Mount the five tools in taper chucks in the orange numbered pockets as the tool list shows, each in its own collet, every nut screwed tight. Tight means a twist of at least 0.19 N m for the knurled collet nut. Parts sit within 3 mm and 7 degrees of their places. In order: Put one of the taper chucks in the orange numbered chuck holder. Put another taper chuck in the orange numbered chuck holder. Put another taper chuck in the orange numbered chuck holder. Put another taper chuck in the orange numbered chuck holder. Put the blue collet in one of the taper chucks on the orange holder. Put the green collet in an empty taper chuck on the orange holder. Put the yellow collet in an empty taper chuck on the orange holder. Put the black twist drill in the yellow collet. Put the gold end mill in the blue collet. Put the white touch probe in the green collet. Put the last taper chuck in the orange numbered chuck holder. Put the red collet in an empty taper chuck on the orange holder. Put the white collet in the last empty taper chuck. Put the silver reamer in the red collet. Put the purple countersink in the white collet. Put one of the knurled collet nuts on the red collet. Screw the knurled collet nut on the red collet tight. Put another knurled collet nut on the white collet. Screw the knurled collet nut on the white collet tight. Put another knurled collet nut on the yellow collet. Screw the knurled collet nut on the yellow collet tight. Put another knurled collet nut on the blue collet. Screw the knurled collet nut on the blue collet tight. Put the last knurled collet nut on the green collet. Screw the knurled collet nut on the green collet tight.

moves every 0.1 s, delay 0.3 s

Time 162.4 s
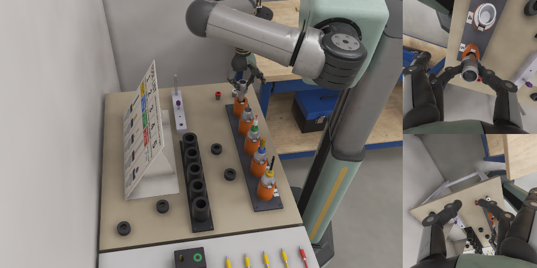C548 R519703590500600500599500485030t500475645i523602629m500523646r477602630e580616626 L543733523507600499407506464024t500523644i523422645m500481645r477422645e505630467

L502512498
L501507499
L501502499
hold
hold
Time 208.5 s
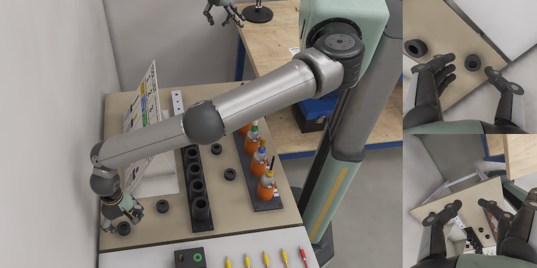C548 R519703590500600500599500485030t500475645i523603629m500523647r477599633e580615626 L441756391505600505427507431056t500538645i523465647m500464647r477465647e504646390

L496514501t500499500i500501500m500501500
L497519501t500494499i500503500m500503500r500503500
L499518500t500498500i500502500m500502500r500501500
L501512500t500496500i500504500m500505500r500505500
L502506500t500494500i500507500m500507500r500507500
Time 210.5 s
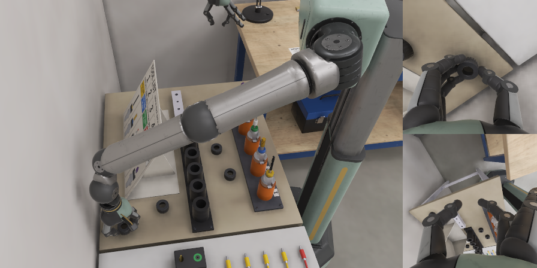C548 R519703590500600500599500484030t500475645i523603629m500523647r477599633e580615627 L439765391505600505427507432035t500523644i523484645m500471647r477483645e503656401

L502461500
L502462501
L502462501
L504460505500499500500
L509458513500497500500
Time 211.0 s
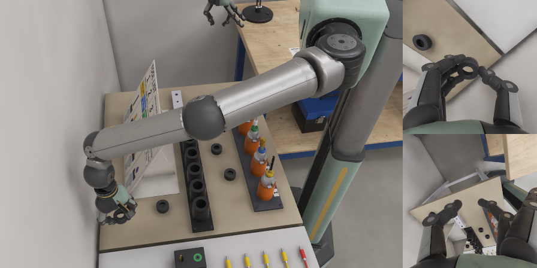C548 R519703590500600500599500484030t500475645i523603629m500523647r477599633e580615627 L439745391504600504427506431035t500523644i523484645m500471647r477483645e504641389

L515457523500496499500e508472487
Re497496498 L519457531500495499500
L522456537500494499500
L524457539501493499500e508475494
L525461539501493499500e507473498
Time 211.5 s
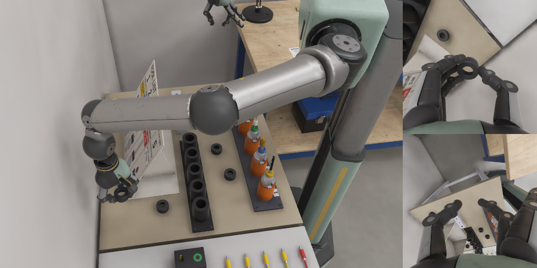C548 R519703590500600500599500484030t500475645i523603629m500523647r477599633e580616627 L443723398504600504431506428035t500523644i523484645m500471647r477483645e509627381

L527462539500493499500e505474502
L529463540500493499500e505471505
L530465541500493499500e504473507
L532468541501492499500e504472510
L534471541501492499500e504476509
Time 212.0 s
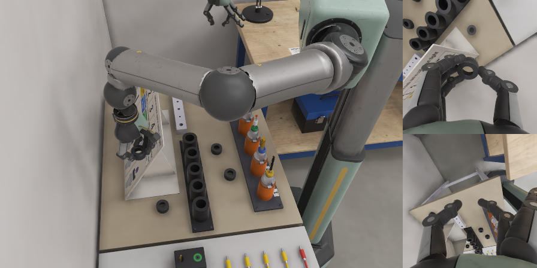C548 R519703590500600500599500484030t500476645i523603629m500523647r477599633e580614626 L457701420504600505441506420035t500523644i523484645m500471647r477483645e514612376

L536473542500492500500e503477511
L538477542500491499500e502477514
L540481542501491499500e500483514
L541485541501491499500e497490514
L543490540501491499500e494492516
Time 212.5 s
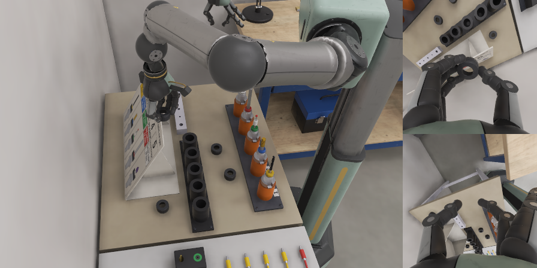C548 R519703590500600500599500484030t500476645i523603629m500523647r477599633e580614626 L475685443503600506454506412035t500523644i523484645m500471647r477483645e517598380

L544495540501491500500t500482494m500523493r500506497
L545500539501491500500
L547504537501491499500
L548509536501491499500
L547514534500491500500e486497539
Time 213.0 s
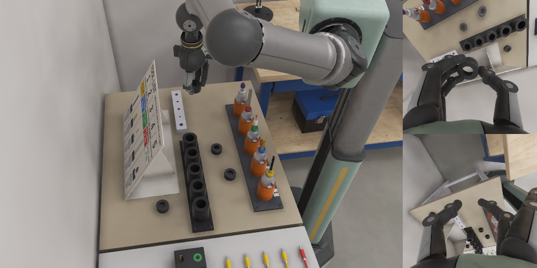C548 R519703590500600500599500484030t500476645i523603629m500523647r477599633e580614626 L498680465501600507470507405035t500523644i523484645m500471647r477483645e516591388

L547518531500491500500e483505543
L547520529501491499500
L546524527502492499500
L543526524501493500500
L539526521501493500500
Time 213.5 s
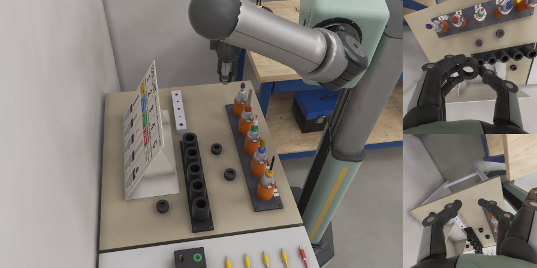C548 R519704590500600500599500484030t500476645i523603629m500523647r477599633e580614626 L524688484501600507486507401035t500524644i523484645m500471647r477483644e508590408

L533523517501494500500
L523520510501496500500
L513517504e499511520
L505512500e499507509
hold
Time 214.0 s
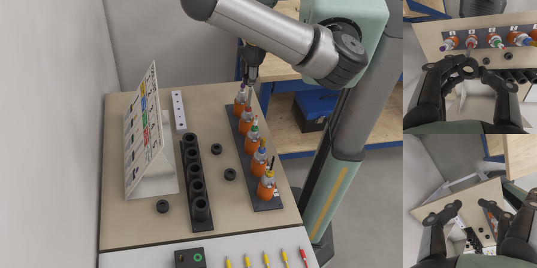C548 R519704590500600500599500484030t500476645i523603629m500523647r477599633e580614626 L545701497500600508499508400035t500524644i523484645m500471647r477483644e503597437

L501500499
hold
hold
hold
hold
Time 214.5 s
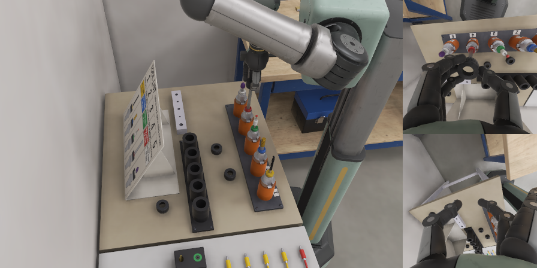C548 R519703590500600500599500485030t500476645i523603629m500523647r477599633e580614626 L547706498500600509500509400035t500524644i523484645m500471647r477483644e503601443

hold
hold
L501499498
L501499497
L500500497
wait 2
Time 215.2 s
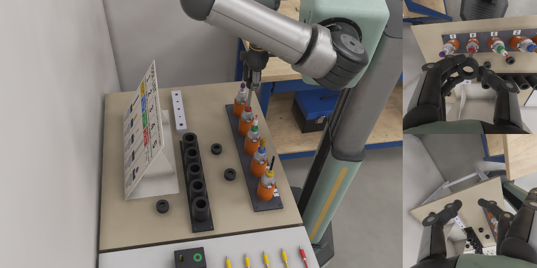C548 R519703590500600500599500484030t500476645i523603629m500523647r477599633e580614626 L547706498500600509500509400035t500524644i523484645m500471647r477483644e502601443

hold
L501507499
L501515499
L501523499
L501529499
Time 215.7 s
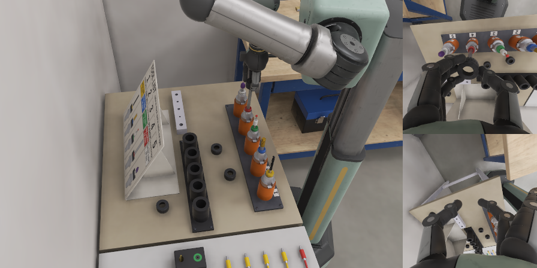C548 R519703590500600500599500484030t500476645i523603629m500523647r477599633e580614626 L546707497500600509500509400035t500524644i523484645m500471647r477483644e502601442

L501532499
L501532499500500499500e495525506
L501527499e497521505
L501523498e497519503
L502517498e498516502
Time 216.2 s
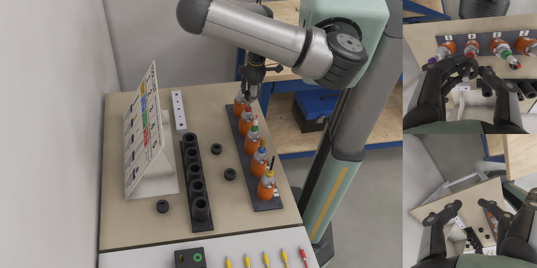C548 R519704590500600500599500484030t500476645i523603629m500523647r477599633e580614626 L546722498500600509500509400035t500524644i523484645m500471647r477483644e500612447

L501511499t500482494m500523492r500504499e498509500
L501504499
hold
hold
hold
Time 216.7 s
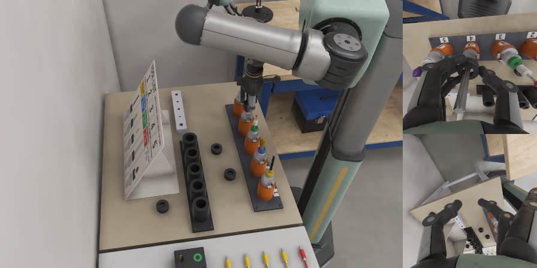C548 R519703590500600500599500484030t500476645i523603629m500523647r477599633e580614626 L546732498501600509500509400035t500524644i523484645m500472647r477483644e499622449

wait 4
L501499500
hold
hold
hold
L501504499
L501508500
L501509501
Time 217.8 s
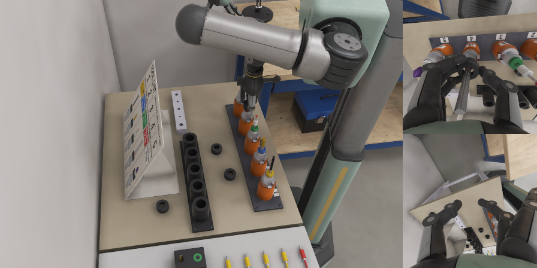C548 R519703590500600500599500484030t500476645i523603629m500523647r477599633e580614626 L546732498501600509500509400035t500524644i523484645m500472647r477483644e499622450

L501507500
hold
L501500499
hold
hold
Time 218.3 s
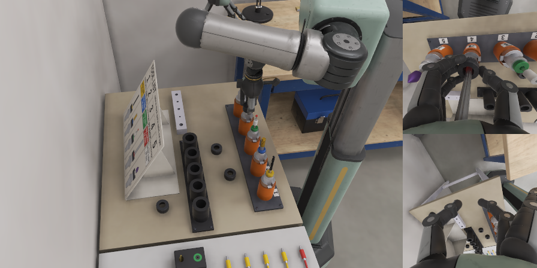C548 R519703590500600500599500484030t500476645i523603629m500523647r477599633e580614626 L546736498501600508500508400035t500524645i523484644m500472647r477484644e499625451

hold
L501499499500513500500
L500499499500528499500e500493497
L499499500500541499500
L499499500500551500500
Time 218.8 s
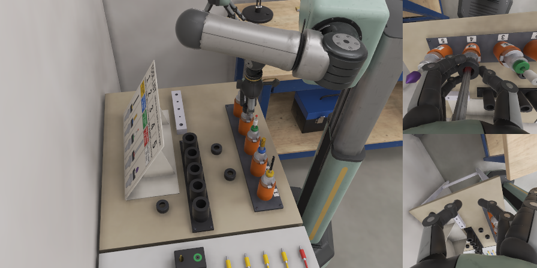C548 R519703590500600500599500484030t500476645i523603629m500523647r477599633e580614626 L546736498501600509500509400035t500525645i523485644m500472647r477484644e499625450

L499499501500556500500e504487508
L499499502500556500500
L499499502501556500500e507485514
L500499502501556499500
L500499503500557500500
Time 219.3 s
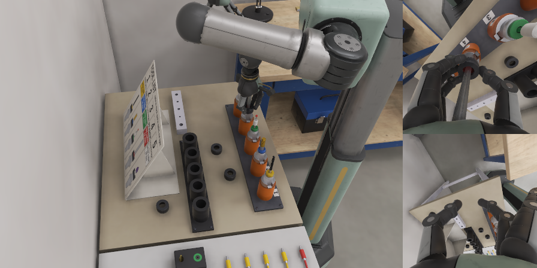C548 R519703590500600500599500484030t500476645i523603629m500523647r477599633e580614626 L545736498507600504428508431035t500525645i523485644m500472647r477484644e499620452

L501499503500556500500e507498516
L501499503501556500500
L502500502501556499500e502508508
L502500502501557500500e500517506
L503499502501557500500e499518504
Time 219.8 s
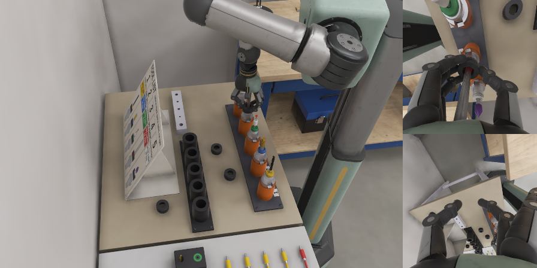C548 R519703590500600500599500484030t500476645i523603629m500523647r477599633e580614626 L545736500507600496405508530035t500524645i523485644m500472647r477484644e504615460

L504500501501557500500e500516505
L504499501501556500500e503507508
L504499501501557500500e502508506
L504500500501557500500e502505505
L504499499501557500500e499508500
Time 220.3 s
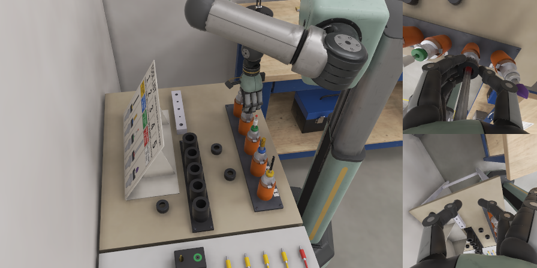C548 R519703590500600500599500484030t500476645i523603629m500523647r477599633e580614626 L546736500501600491481509598035t500524645i523484644m500472647r477483645e504621464

L504499499501556500500e499506499
L503500498501557500500
L503499498501557500500
L503499498501556499500e497501492
L502500497500555499500t500487496i500502499m500518495e492505485
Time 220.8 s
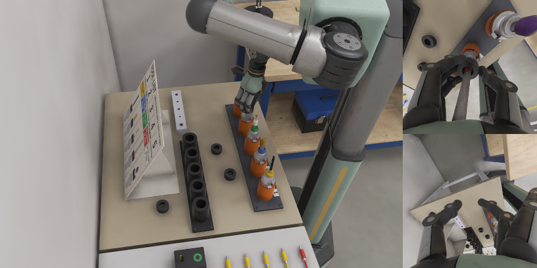C548 R519704590500600500599500484030t500476645i523603629m500523647r477599633e580614626 L547736500493600495576509564035t500524645i523484644m500471647r477483645e505624466

L502500497500544499500t500496499i500501500m500506499r500501500
L502500498501531500500t500501500i500499500m500499500r500499500
L502500499501516500500
Li500499500m500499500r500499500
Lt500501500i500499500r500499500
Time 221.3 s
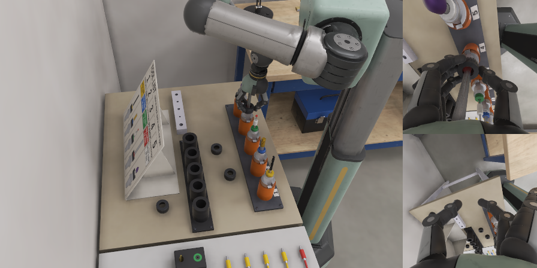C548 R519703590500600500599500484030t500476645i523603629m500523647r477599633e580614626 L547736499493600503594508466036t500525645i523484645m500471647r477483645e503622462

Lt500503500i500496500m500498500r500496500
Lt500508500i500489501m500494500r500489501
Lt500510500i500484501m500491499r500483501
L501499500500500500500t500507500i500488501m500494499r500483501
L501499499i500493501m500498500r500492501
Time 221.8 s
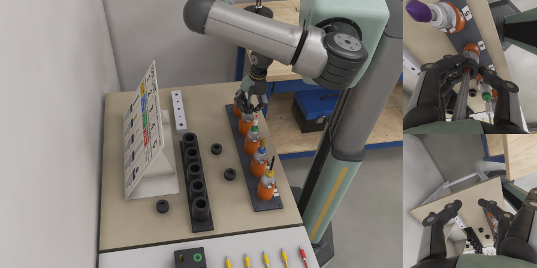C548 R519703590500600500599500484030t500476645i523603629m500523647r477599633e580614626 L547737499493600504590508458041t500527645i523481645m500468647r477480645e503622462

L501499498500499500500i500497501m500502500r500499501
L499497498500490500500m500503500
L497494499499477501500m500503500
L497495500499463501500m500503500
L500497500499452501500
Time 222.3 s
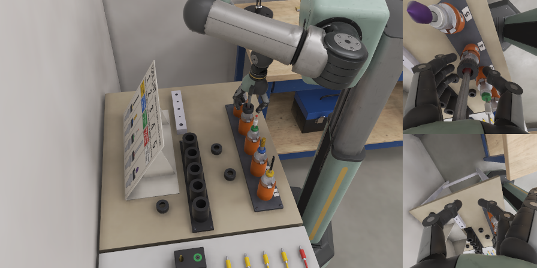C548 R519703590500600500599500484030t500476645i523603629m500523647r477599633e580614626 L547736499493600504591508460054t500534645i523467646m500463647r477465647e503622462

L501499499500447501500m500502500
L500500499500445501500
L500500499500446500500
L500499499500446500500
L501499498500445501500e499504497
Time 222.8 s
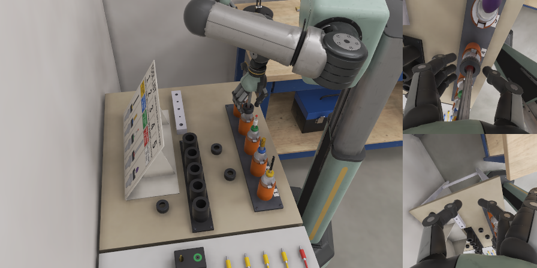C548 R519704590500600500599500484030t500476645i523603629m500523647r477599633e580614626 L546735499493600496587508548051t500534645i523467647m500466647r477466647e503626462

L501499498500445501500e500495498
L501500499500445500500
L501500499500446500500
L501499498500446500500
L500499498500445501500e496501488
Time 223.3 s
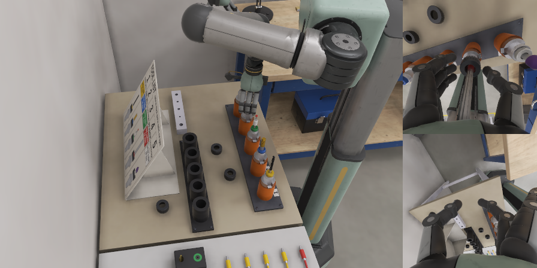C548 R519704590500600500599500484030t500476645i523603629m500523647r477599633e580614626 L546735499499600492513508599051t500534645i523467647m500466647r477466647e502627460

Re498498499 L500500499500445501500e497496491
L501500499500446500500
L501500499500446500500
L501499499500445500500
L501499498499445500500e497511486
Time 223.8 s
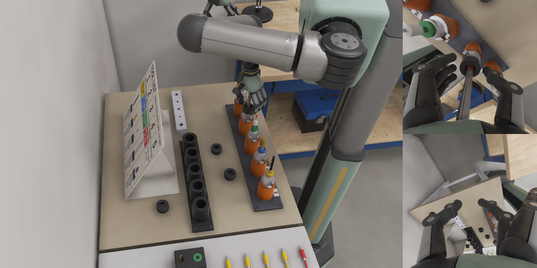C548 R519704590500600500599500484030t500476645i523603629m500523647r477599633e580614626 L546735499507600495421508561051t500534645i523467647m500466647r477466647e499630453

L501499498500445500500
L501500499500446501500e498504491
L502500498500446500500e500494498
L502500499500446500500
L502501499500446500500t500499500i500501500m500501500r500501500
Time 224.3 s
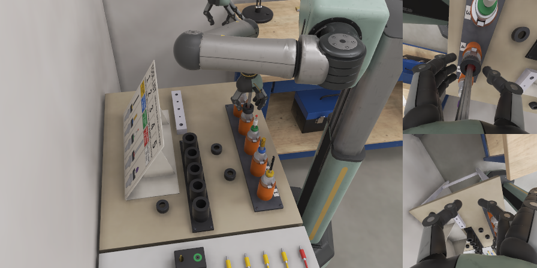C548 R519703590500600500599500484030t500476645i523603629m500523647r477599633e580614626 L546735499508600503408509463051t500534645i523467647m500466647r477466647e497637444

L501501498500455500500t500495500i500505500m500504500r500505500e501504501
L500501496500468500500t500492500i500508500m500508500r500508500e502490506
L501500497500482501500t500489500i500511500m500511500r500511500e501489507
Lt500488500i500512500m500512500r500512500
L501499499t500498500i500500499m500501500r500501500
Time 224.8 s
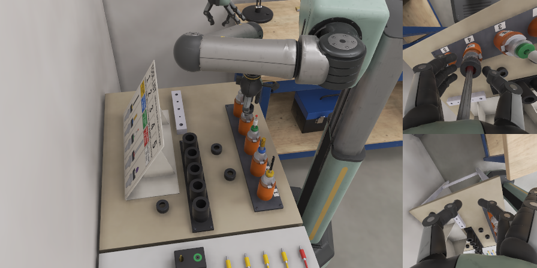C548 R519703590500600500599500484030t500476645i523603629m500523647r477599633e580614626 L546735499502600509474509404047t500533645i523469647m500468647r477468647e497638444

Lt500490497i500501499m500505498r500502499
L501500499500501500500t500482492i500504497m500510496r500504497
L501500499500510500500t500478491i500508498m500513496r500508497
L500500499500523499500t500478492i500510498m500517496r500509498
L499500499500537499500i500506499m500519495r500507498
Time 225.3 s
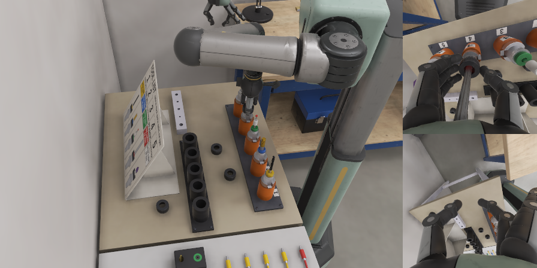C548 R519703590500600500599500484030t500476645i523603629m500523647r477599633e580614626 L546735498501600508484508402037t500526645i523478646m500471647r477478646e497635446

L499499500500548500500m500520495r500507498e499489501
L500499501501553500500i500502500
L500499501501554500500r500507498e503487509
L501499501500554500500
L501499502500555499500
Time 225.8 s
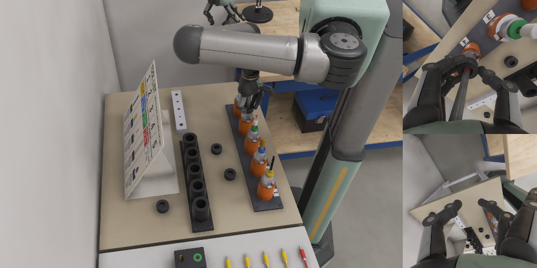C548 R519703590500600500599500484030t500476645i523603629m500523647r477599633e580614626 L545736498506600506429508430036t500523644i523484644m500470647r477481645e497633445

L501499502500554499500e505486516
L502499501501554500500
L503499501501554500500
L503499501500555500500e510484523
L503499501500555500500
